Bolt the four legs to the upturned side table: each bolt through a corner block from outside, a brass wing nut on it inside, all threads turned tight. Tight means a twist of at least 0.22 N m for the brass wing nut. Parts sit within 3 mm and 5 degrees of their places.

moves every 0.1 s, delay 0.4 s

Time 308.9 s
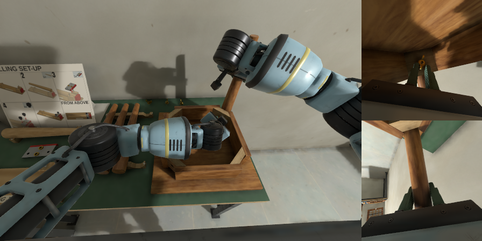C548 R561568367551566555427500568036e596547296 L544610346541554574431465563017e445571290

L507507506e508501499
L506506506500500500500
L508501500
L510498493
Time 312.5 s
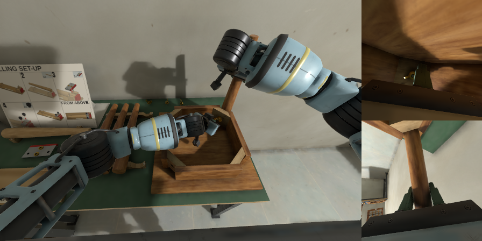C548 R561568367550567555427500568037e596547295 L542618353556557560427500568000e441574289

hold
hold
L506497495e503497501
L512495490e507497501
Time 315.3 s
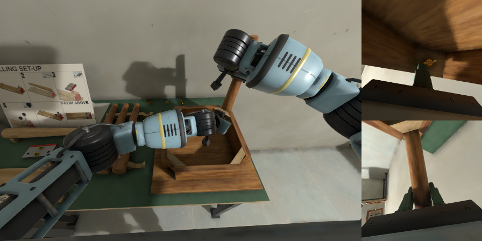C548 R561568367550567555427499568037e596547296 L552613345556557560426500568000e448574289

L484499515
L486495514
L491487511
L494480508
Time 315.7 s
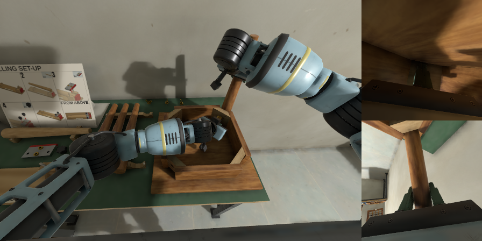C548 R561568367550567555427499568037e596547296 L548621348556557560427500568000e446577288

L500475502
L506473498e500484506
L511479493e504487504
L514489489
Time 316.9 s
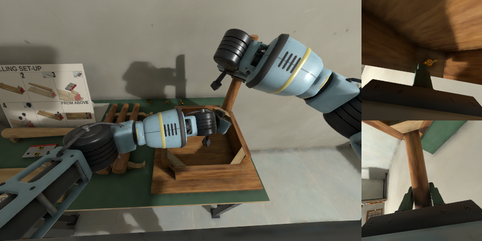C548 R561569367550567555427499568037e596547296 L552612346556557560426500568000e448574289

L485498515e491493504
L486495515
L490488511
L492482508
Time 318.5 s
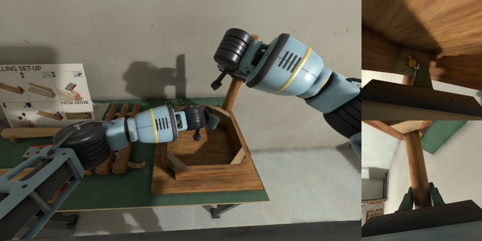C548 R561569367549568555426499568037e596547295 L544610353556557560427500568000e441569291

L503503493486500485500
L505502494485500483500
L505502496487500485500
L506504500492500491500
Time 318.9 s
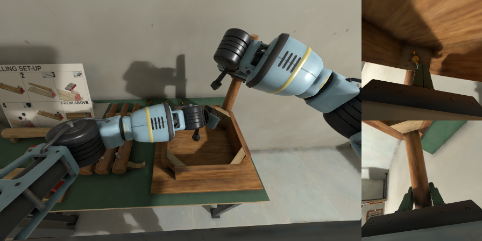C548 R561569367550568554426499568037e596547295 L541608350557557559427503568014e437569291

L508506503497500497500
L509506505
L507506505500500500475
hold
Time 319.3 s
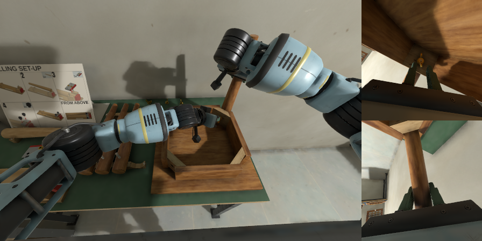C548 R561569367550568554427499568037e596547295 L543609348570554548431533564025e435573290

hold
hold
hold
L501500500
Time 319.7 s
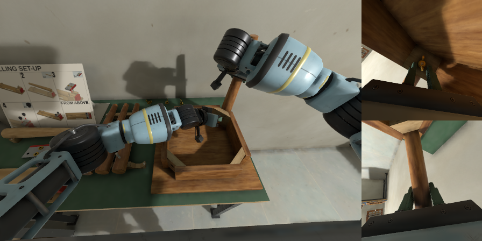C548 R561569367550568554427499568037e596547295 L546612350570553547431535564018e439573289

L501500500501500501500
L501500499505500506500e503495502
L502500499509500510500
L502500499511500512500
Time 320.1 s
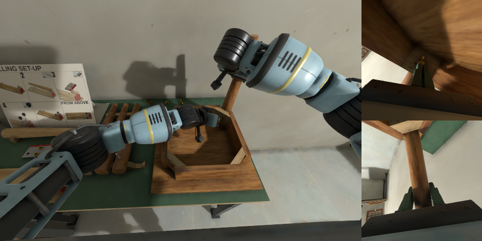C548 R561569367549568554426499568037e596547295 L546612350570553547431535564003e439573289

L502500499511501513500
L502500499511501513500
L502500499510500512500
L502500499507500508500
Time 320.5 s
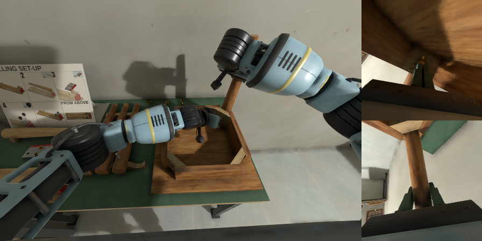C548 R561569367549568554426499568037e596547295 L546612350565556552428522566003e441572290

hold
hold
R501503499 L501500499500501500517
R501500499499500500527 L501499498
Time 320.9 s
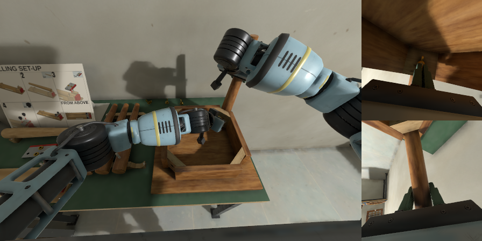C548 R561569367550568554427499568037e596547295 L547612349554557561426499567003e444570290

R500499499 L499499498
R500498499 L498498498
R500499499 L497498498
R499499499 L497497498
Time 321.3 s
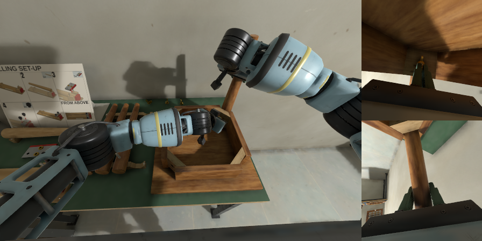C548 R561568367549568554427499568037e596547295 L547612349555557561426498568017e444570290

R497497497 L496495496
R494495494501500501500 L493493494
R489496490504503505500 L486490492499498501500
R483500487508506509500e499500501 L479487492499496502532e482490503
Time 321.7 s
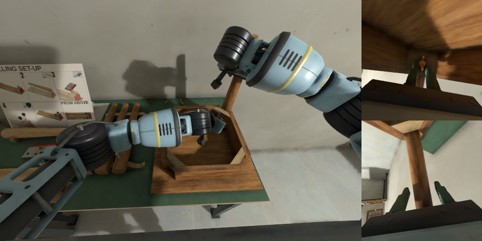C548 R561568366550568554427500568064e596546295 L546611348554557561427497568020e442570290

R477507488512510513500e498496501 L473485493498495502500
R473513491514515517464e493494503 L468486495497493502500
R472518497513520521500e483505506 L467489497496492502500
R472521503511523524500e478518506 L467490500495492502500
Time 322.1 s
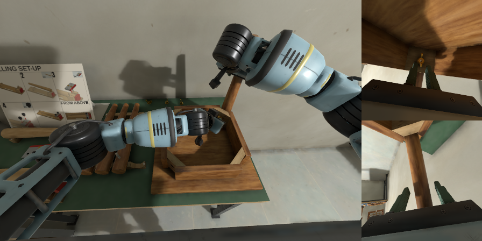C548 R557566363548568555429493570064e595546296 L541607345553558562425497566021e436568291

R476523506507525525500e475522506 L468491501495491501500
R479522507503526525500e476520504 L469492501495491501500
R483519504500523523500e481517502 L472494500495493502500
R486516501498519520500e486513501 L477495501495494502500
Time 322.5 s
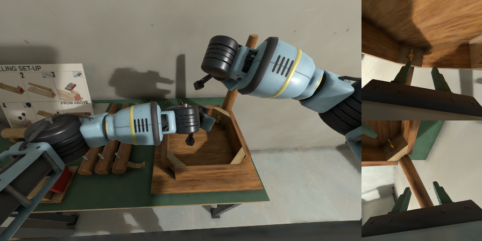C548 R545572360543569558454462580043e589549298 L528601343544562564419497558052e426563292

R491512500497513515500 L485498500496496501500
R496506500498507510500 L490499500498497501500
R498503499499503505500
L499500500
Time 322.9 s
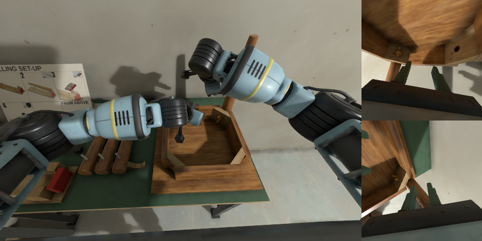C548 R537581362536582546501451587028e580556299 L515598344535568564413499549052e419561291

hold
hold
B502502504
B506508515
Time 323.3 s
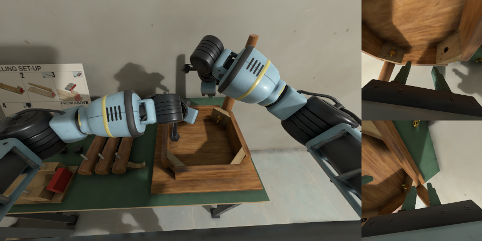C548 R535584362529587540517454587028e579558299 L511597344532570563411500545052e418560291

B512516529
B518524542
B522530551
B523531554
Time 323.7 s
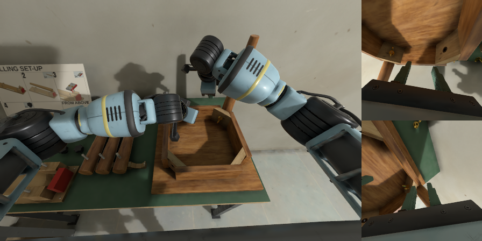C548 R534584362529587540516454587028e579558299 L511597344532570564411499545052e417560291

B521529551
B518524544
B513517531
B507509516
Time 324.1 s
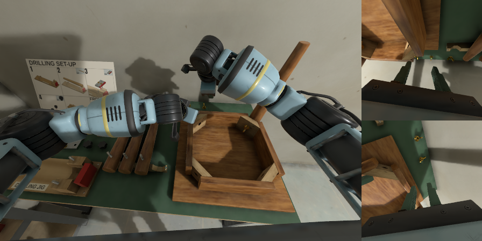C549 R535584362529587540516454587028e580558298 L511598344532570564411500545052e418560290

hold
hold
hold
hold
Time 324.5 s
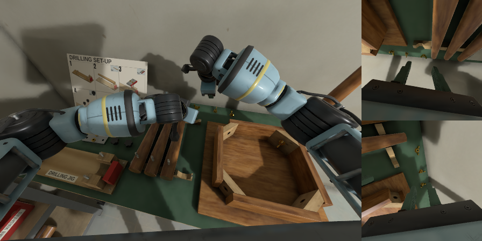C549 R535584362530587540516454587028e580558298 L511598344532570563411500545052e418560290

hold
hold
hold
R499500500499500501500
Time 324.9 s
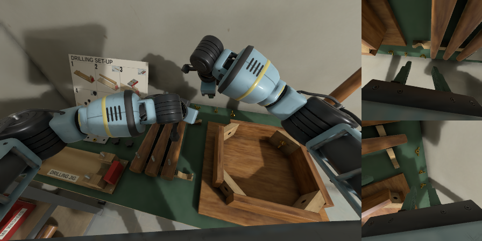C548 R535584362529587540516454587028e580558299 L511597344532570564411500545052e418560291

R498501501498499504500 L498501500
R495502503496497511500 L496503500498499501500
R491504505494494518500 L493504500497498501500
R488508510495490525500 L491505501496497501500
R485510515498488530500 L488507501495496501500
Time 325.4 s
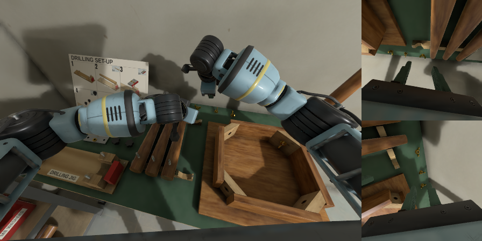C548 R534584362528588539517455588028e580558299 L511597344532570564411500545052e418560291

R485513520505487532500 L487507501495496502500
R485516525513488532500e521534482 L486508500494496502500
R486521528520493529500e518539478 L485509500494495502500
R488524529524500524500 L483510501493495503500
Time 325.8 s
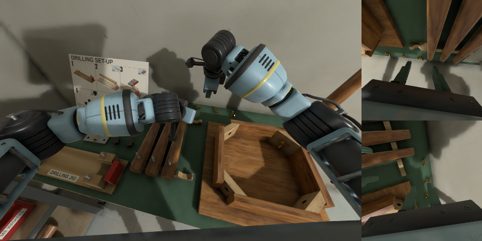C548 R530586366496594534518467593028e584564296 L507600344529574561409500542052e416560290

R490528526522509516500 L481510501492495503500
R493530520516517509500 L480510501492494502500
R498530512503522504500 L481510500493494502500
R504528506490525503500e472518496 L483509499494495503500e496497499
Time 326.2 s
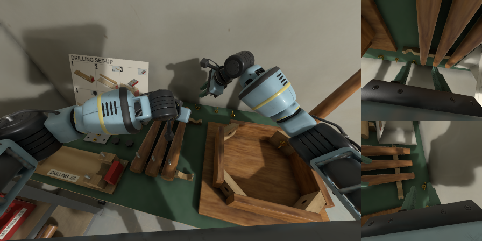C548 R523595377452573549522456587028e591580288 L501603344522580556407501536052e415560290

R510523502480525505500e463514499 L485508500494496502500
R514521497474522509500e463508502 L488507500495496501500
R515516495473516512500e473499505 L491505500496497501500
R514512496477511513500 L493504500497498501500
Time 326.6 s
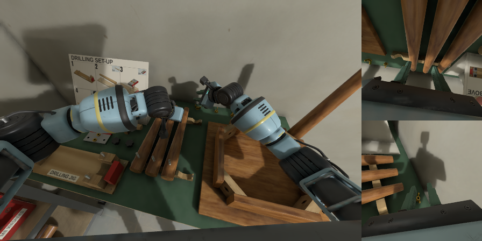C548 R522607384461560570549449571028e583592283 L493608344515586548404501528052e413560289

R510506497484507510500 L495502500498499501500
R505502498491504506500 L497501500499499501500
R502501499496502503500
R502501500498501501500
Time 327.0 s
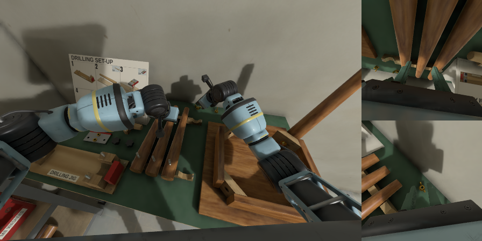C548 R528615383468578554574484566028e572592285 L488610344511590542403501523052e411560289

R501500500499500501500
hold
hold
R500502502500498500500 L501505501
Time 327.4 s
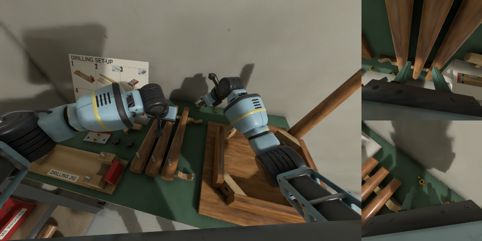C548 R530617382465582545578499563028e571591286 L487611344509591541402500522052e411560289

R500503503500495500500 L502512503
R499506504500493500500 L503520506
R499509506500491500500 L504526509
R497513506500493499500 L503527510
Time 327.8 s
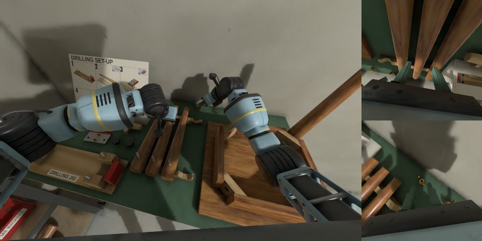C548 R530617382464582545578500563028e571590286 L487611345509591542402500522052e412560289

R496514506500496499500 L502524510
R496514504500498500500 L501516508
R497511503 L501510504
R498507502 L500504502
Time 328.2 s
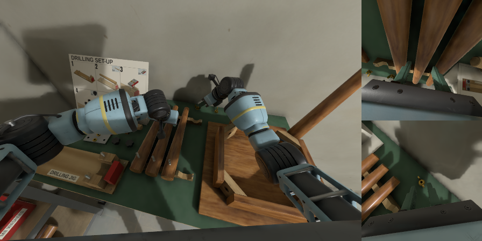C548 R530620385459582540570500571028e570587289 L488620347509591541402500522052e415566288

R499504502
R500502501
hold
R500501500500500500472 L500500500500500500480
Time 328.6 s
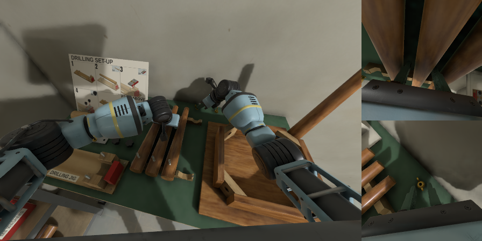C548 R528626386458582539568500573028e567586289 L489627350509591541402500522052e417568288

R500500500
hold
hold
hold
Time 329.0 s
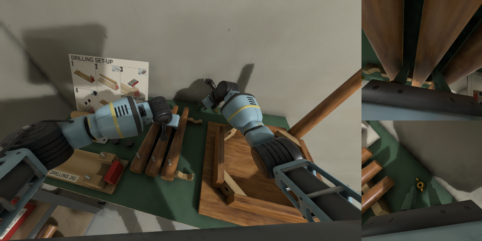C548 R528626386458582539568500573028e567585290 L489627350509591541402500522052e417568288

L501500500500500500495
hold
hold
hold
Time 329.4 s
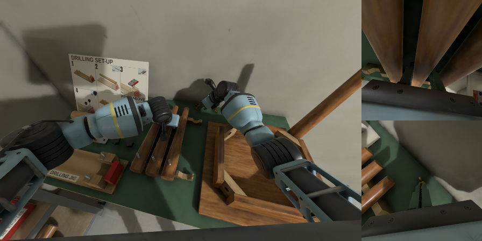C548 R528626387458582539568500573003e567585290 L489627350509591541402500522037e417568288

hold
R501501500
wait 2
R501500500 L500495498e497494501
R501499500 L500488496
R501497500 L499476494500500500500
R500495500 L498467490
R499493500 L497459486
R500492499 L496456483e487479501
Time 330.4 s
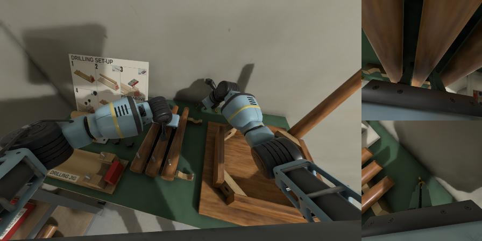C548 R528626386458582539568500573003e567585289 L489626350509591541402500522037e417566288

R500492499 L496457480e487478500
R500493500 L496458477e487479499
R499493500 L495459474e487481498
R500493500 L494461472e488481498
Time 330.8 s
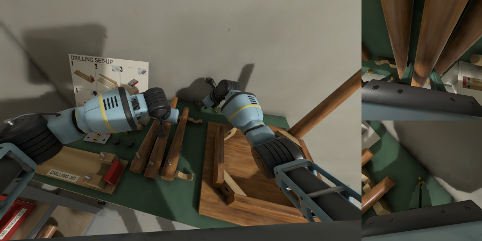C548 R528624386458582539568500573003e568585290 L488611345509590542402500522037e412559289

R500493500 L494462469e488481497
R500493500 L494464467499500500500e490482497
R500493500 L493465467e489483496
R500493500 L493467465e490482496
